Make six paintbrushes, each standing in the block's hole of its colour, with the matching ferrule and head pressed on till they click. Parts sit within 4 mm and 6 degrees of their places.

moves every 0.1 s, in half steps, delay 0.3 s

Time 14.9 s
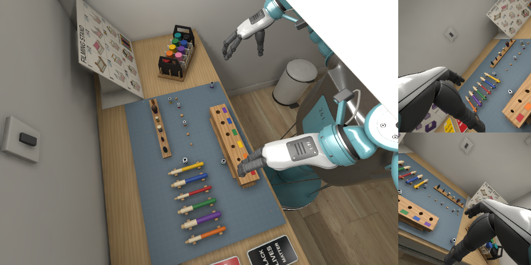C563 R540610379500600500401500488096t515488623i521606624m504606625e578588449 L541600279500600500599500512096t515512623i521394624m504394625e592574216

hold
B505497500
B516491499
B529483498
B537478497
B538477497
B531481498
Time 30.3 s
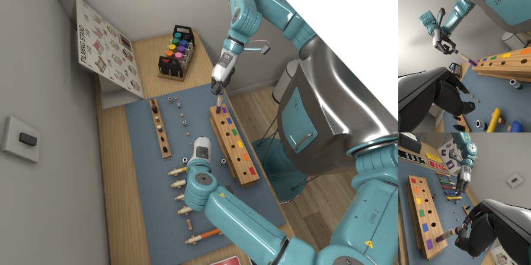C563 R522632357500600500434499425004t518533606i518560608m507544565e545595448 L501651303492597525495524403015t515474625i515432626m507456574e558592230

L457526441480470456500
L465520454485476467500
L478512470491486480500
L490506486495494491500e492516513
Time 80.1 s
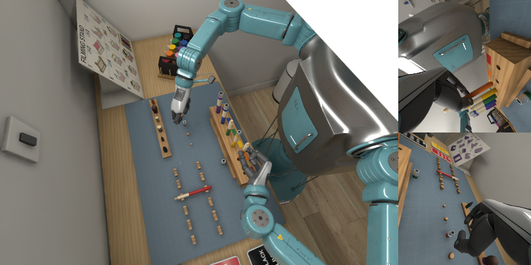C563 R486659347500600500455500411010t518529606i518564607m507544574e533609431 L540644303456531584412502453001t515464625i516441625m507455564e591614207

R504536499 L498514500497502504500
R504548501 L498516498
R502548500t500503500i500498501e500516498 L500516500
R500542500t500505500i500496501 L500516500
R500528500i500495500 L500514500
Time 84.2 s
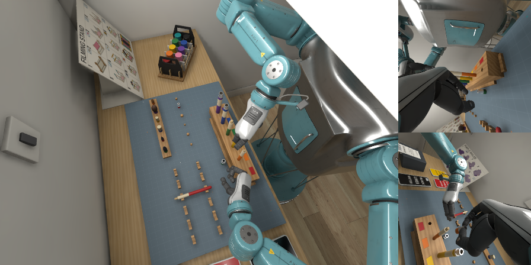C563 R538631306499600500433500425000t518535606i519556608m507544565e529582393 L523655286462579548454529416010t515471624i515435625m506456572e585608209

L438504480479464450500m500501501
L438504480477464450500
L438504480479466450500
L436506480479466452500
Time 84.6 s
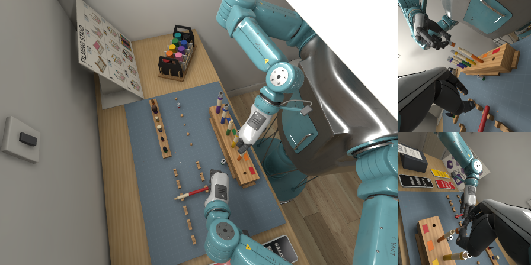C563 R539632305500600500433500426000t518535606i519556608m507544565e529582393 L511656281484594529486527405010t515471624i515435625m506456574e572604216

L438506480481466455500
L450504484483472463500
L463504488488480472500
L481502493492490485500
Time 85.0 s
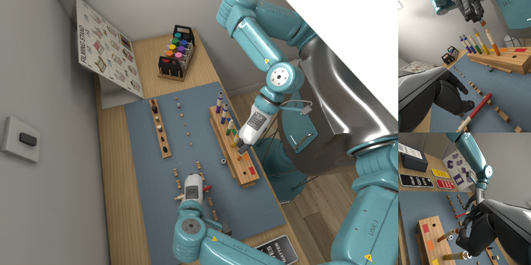C563 R539632305500600500433500426000t518535606i519556608m507544565e529582393 L499658276514598514518511402010t515471624i515435625m507457574e558600228

L494502497497496495500
hold
hold
hold
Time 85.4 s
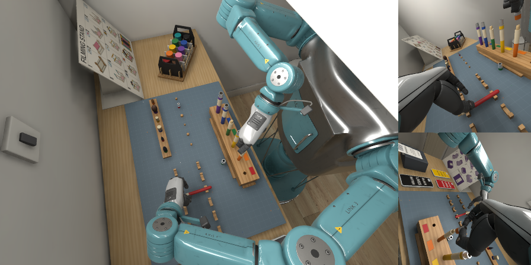C563 R539632305500600500433500426000t518535606i519556608m507544565e529582393 L493658274530595509530500405010t515471624i515435625m507457574e552601236

R497506495 L504516501
R497510491 L510534504
R497512493 L514548504
R498512498 L514548504t500497500i500503500
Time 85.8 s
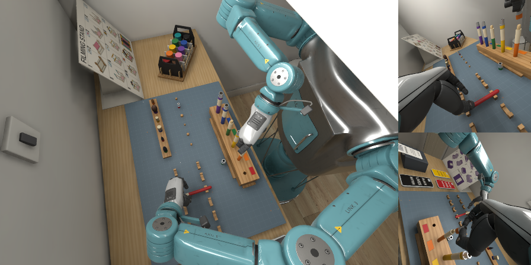C563 R539632305500600500433500426000t518535606i519556608m507544565e529582392 L493658274529595509531500405010t515471624i515435625m507457574e552601235

R500512500 L512540504t500495500i501505500
R502514500 L510528504t500495500i501505500
R502512502 L504514501t500495500i501505500
R501512504e499500504 Lt500495500i500505500
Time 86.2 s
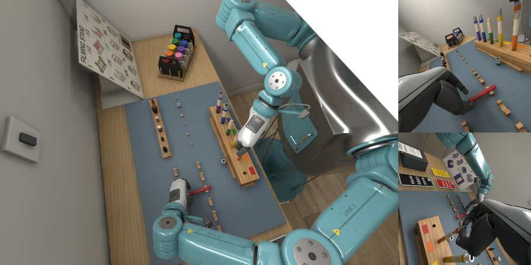C563 R538635304500600500433500426000t518535606i519556608m507544565e529584391 L496668275530595509531500405008t515469625i515437625m507457574e553605234

R501510504e502494502 Lt500495500i500505500
R504508503 Lt500498499i500503499e498492502
R502504502 Lt500494497i501506497m500500498
Lm500500497
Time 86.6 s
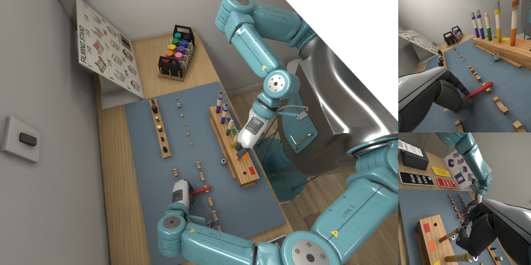C563 R538637304500600500433500426000t518535606i519556608m507544565e529584392 L497670275529595509531500405000t515465625i516442626m507457574e553606233

R500502500 Lt500492498i501507498m500500497
L500500500m500500497
Lm500500497
Lt501493498m500500497
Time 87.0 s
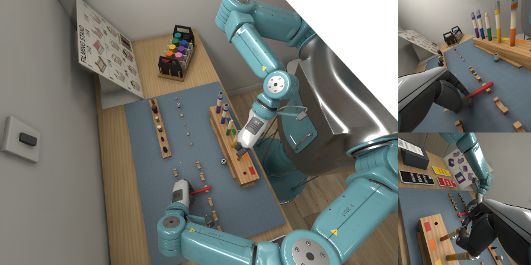C563 R539638305500600500433500426000t518535606i519556608m507544565e529584392 L497670275530595509531500405000t515464624i516443625m507456572e553605234

hold
Lm500500497
hold
hold
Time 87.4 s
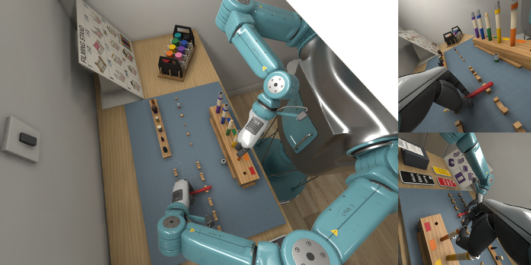C563 R539638305500600500433500426000t518535606i519556608m507544565e529584392 L497670275529595509531500405000t515464624i516443626m507456568e553605234

Lm500499498
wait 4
R500504500 L500496500
R500512502 L500472500501504504500
R499522504 L504446501503506509500
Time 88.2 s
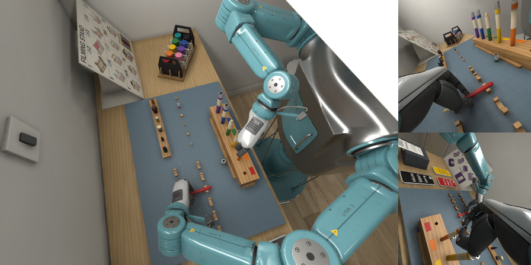C563 R539638305500600500433500426000t518535606i519556608m507544565e529584392 L497670275529595509531500405000t515464624i516443626m507455564e553605234

R501530504 L514438502507512517500
R501532504 L523446506510516524500
R501538504 L529462507514520528500
R499542506 L533478507513522530500
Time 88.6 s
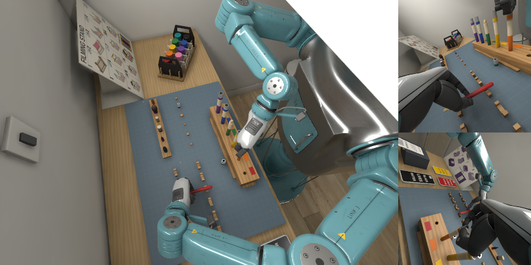C563 R539640305499600499433499426000t517535605i519556607m507544565e528586392 L498662275524597510526504404000t515464624i516443626m507455564e556601230

R499542506 L535484509513522530500
R501538506 L535484509513522530500
R501526504 L533486507513522530500
R500514502t501502501i500495501 L533486507513522530500
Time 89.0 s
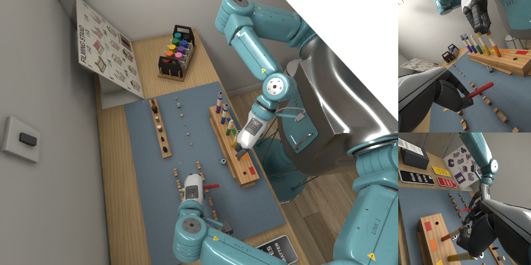C563 R539641305499600498433498426000t516536603i519558605m507544565e528586393 L504655278504598517509517402000t515464624i516442626m507455564e566600221

R500502498t500501500i500498500 L533486507513522530500
R502492498t500500499i500501499 L535484508513522530500
R500490498t499499499i500502499 L535484508513520530500
R500486500t499498500i500502500 L535484508513520530500
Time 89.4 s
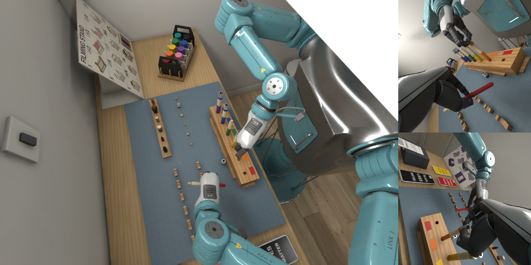C563 R539640305500600499433500426000t517535605i519557606m507544565e528586392 L511652280485595527489526404000t515464624i516442626m507455564e575602214

R500486500t500497500i500503500 L535486508513522530500
R500482500t501497501i500504501m500500503 L535488508513522530500
R498476500t501497501i499504501m500500506 L535490509513522530500
R495474503t501498502m500500506 L535488509513522530500
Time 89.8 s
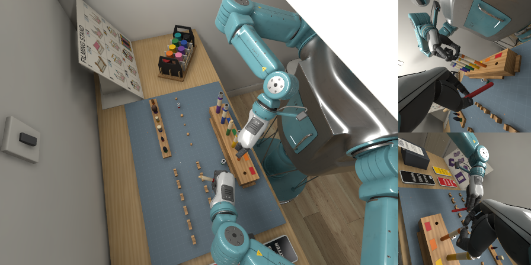C563 R539638305500600500433500426004t516533604i519560606m507544565e529585392 L517648282470587539468530410000t515464624i516443626m507455564e583605209

R481478521500498500500i499501501m499500505 L535490509513522530500
R461482541500496500500m499500504e499496557 L537492508513522530500
R442484564500494500500 L537494510513522530500
R429482578500492500500 L537494510513522530500
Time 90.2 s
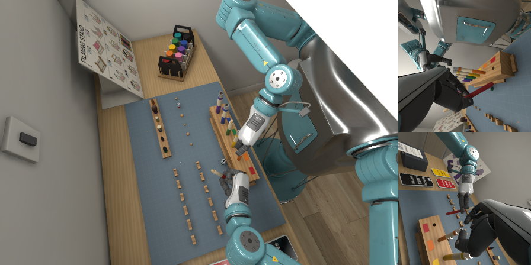C563 R537633306500600500433500425008t517530606i518564607m506544571e529583394 L524646284459574553448528419000t515464624i516443626m507455564e590608207

R422486583500492500500 L537498510512522530500
R420492585500490500500 L537498510513522532500
R420502585500490500500 L539498510513522532500
R420514585500490500500e520530578 L539498510513522530500
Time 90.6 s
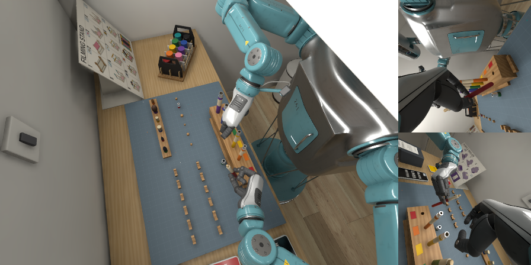C563 R524629321500600500437500422008t517530606i518564607m506544574e530585413 L532644286453559566431522431000t515464624i516442626m507455564e596609205

R422524583502490500500 L537498510513522530500
R425534579502490500500 L535500509512520528500
R427544578500492500500 L527508508508516524500
R429554576500492500500 L517516507506512515500
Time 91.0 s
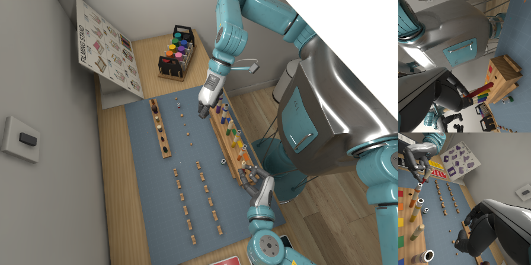C563 R507631339500600500443500418008t517530606i518564607m506544574e534592430 L540643289453541578417510445000t515464624i516443626m507455564e601611204

R432562572502490500500 L510514504503506507500
R435566569502490500500 L504506501502502502500
R437566567500492502500e511534518
R439566565500492502500e510530514
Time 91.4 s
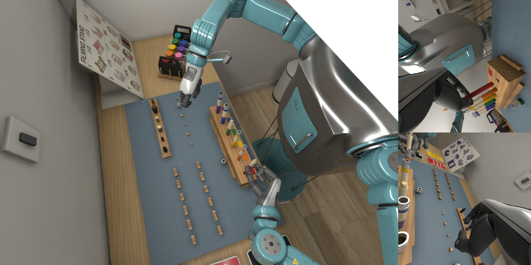C563 R493642355501600500449500414008t517530606i518564607m506544574e537601439 L544644290456531584412502453000t515464624i516442626m507455564e602612204

R454560549
R473550530502496500500
R488526512
R495508503
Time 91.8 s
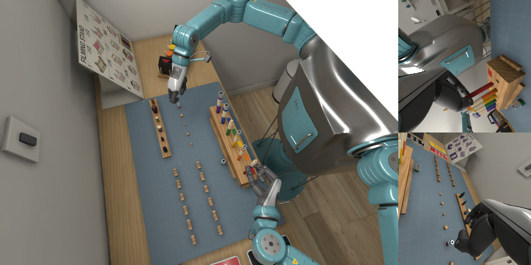C563 R481656368500600500453500412008t517530606i518564607m506544574e539608442 L545644290456531584412502453000t515464624i516443626m507455564e602611204

hold
hold
hold
hold
R502518498 L498508500
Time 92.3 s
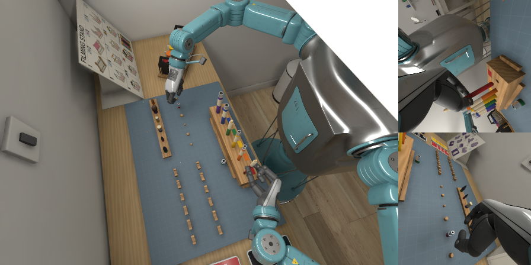C563 R479659369500600500454500411008t517530606i518564607m506544574e539610442 L545644290456531584412502453000t515464624i516443626m507455564e602611204

R504536499 L498516500498500502500
R504548499 L498518500
R502548500t500502500i500498500 L500516500
R502540500t500505500i500495500 L500514500
R500530500 L500514500
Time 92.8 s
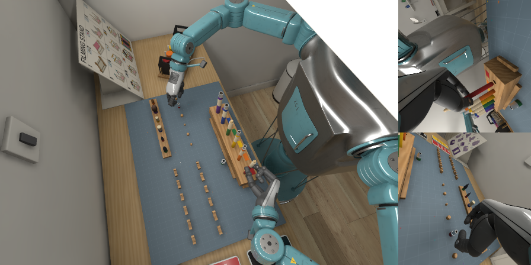C563 R480665369500600500454500411008t517530606i518564607m506544574e539613442 L544647290455531584412501453000t515464624i516443626m507455564e601612204

R500514500i500495500
R500506500i500495500
Rt500501500i500495500
R498500500t501502500i501495500
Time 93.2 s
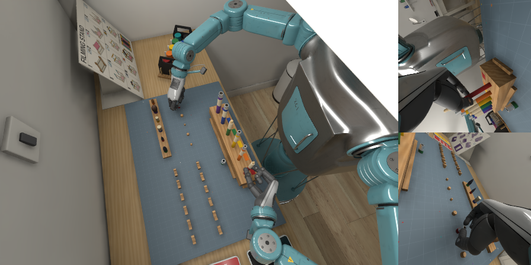C563 R480672369500600500454500411002t517535606i518560608m506544574e539616441 L544649290455531584412501453000t515464624i516442626m507455564e601613204

Rt500499499i500499499
R498500500t500501499i500498498m500500497
hold
Rt501503499i501497499m500500497
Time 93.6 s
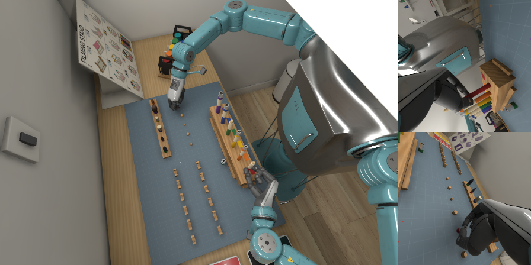C563 R480672369500600500454500411000t518535606i519556608m506544574e539616441 L544649290455531584412501453000t515464624i516442626m507455564e601613204

Rm500500497
Rm500500497
Rt500503499i500497499m500500497
Rm500500497
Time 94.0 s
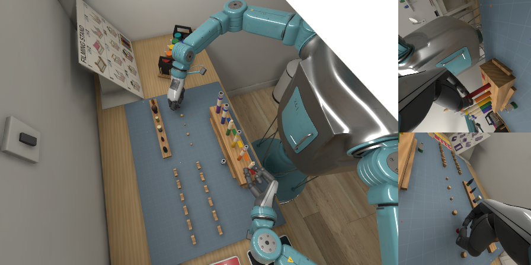C563 R479672369500600500454500411000t518535606i519556608m506544570e539616441 L544649290455531584412501453000t515464624i516442626m507455564e601613204

Rt500504499m500500497
hold
hold
R500474500 L500516500
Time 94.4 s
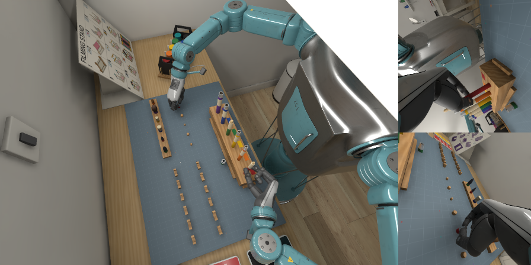C563 R479671369500600500454500411000t518536606i519556608m506544566e539616441 L544649290455531584412501453000t515464624i516442626m507455564e601613204

R505446495e499472504 L500530500
R522428473498502500500e497460504 L500532500
R542426450500506500500 L500524500t500495498i501506498
R555430434500508500500 L500512500t500498500i500502500
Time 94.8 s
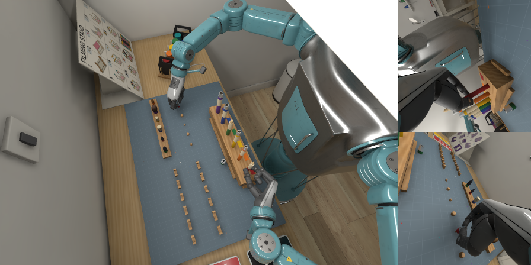C563 R480666369500600500454500411000t518536606i519556608m506544565e539613441 L544652290455531584412501453000t515464624i516442626m507455564e600613205

R560434428500508500500 Lt500501500i500499500
R560438428500506500500 L500500498i500499500
R560438426500506498500i501496498m500501499 L503500492t501502500i500498500
R562442425498508498500 L514496474t501502500i500498500
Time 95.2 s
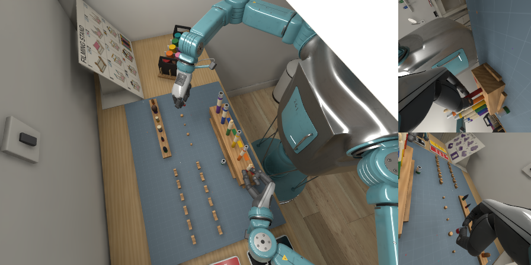C563 R490652357500600500450500413000t518536606i519556608m506544565e538605440 L544655290455531584412501453001t515465625i516442626m507455564e600615205

R563446423498508500500e481458455 L522486453t500502500
R565452421500508500500e480454444 L508466434t500507500i500493500m500501503
R567458419500508500500e480456434 L489452427t499511500i499488500m500501505
R567464417500508500500 L477454440t500515500i499484500m500499504
